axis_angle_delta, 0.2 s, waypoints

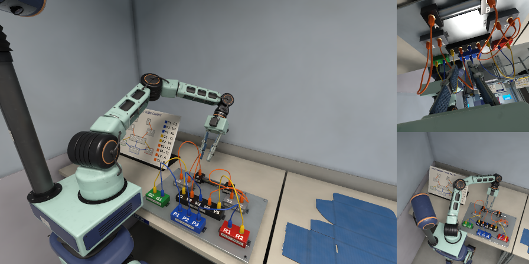R 394 -194 195, -69 0 -73, 1 -100 0, 28. Base. Camera -262 -520 617, 80 45 -39, 49 -87 2

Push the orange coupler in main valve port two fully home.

position: -1.3 -1.2 4.4; rotation: 0.02 -0.99 -0.16 3.0
base: 0.0 0.0 0.0
